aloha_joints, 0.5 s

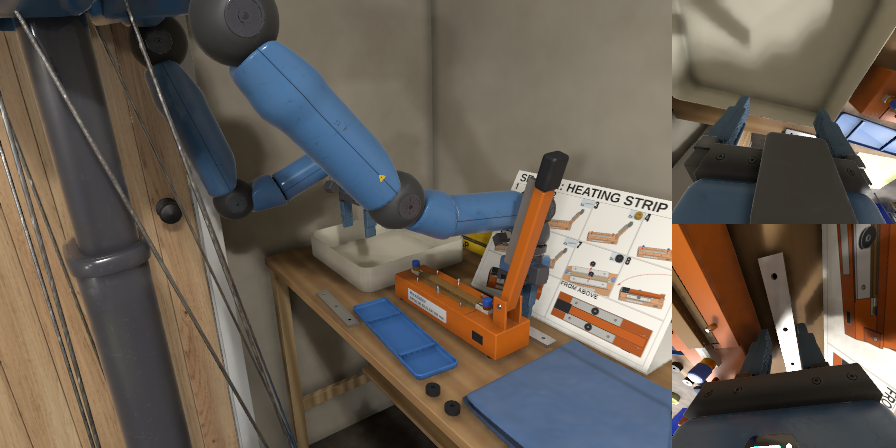R joints 8 32 51 -1 -92 86, 575 -290 813, -16 1 -99, 98 -7 -16, 37. L joints -12 10 103 0 -113 12, 478 134 913, 0 0 -100, 0 -100 0, 94. Torso joints 733. Base. Camera -166 -844 1347, 48 81 -34, 84 -53 -8
[-0.203, 0.175, 1.797, 0.000, -1.972, 0.203, 1.00, 0.142, 0.563, 0.882, -0.017, -1.603, 1.501, 0.40, 0.733, 0.000, 0.000, 0.000]

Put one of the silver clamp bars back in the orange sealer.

[-0.203, 0.177, 1.793, 0.000, -1.971, 0.203, 1.00, 0.142, 0.590, 0.776, -0.016, -1.523, 1.502, 0.40, 0.733, 0.000, 0.000, 0.000]
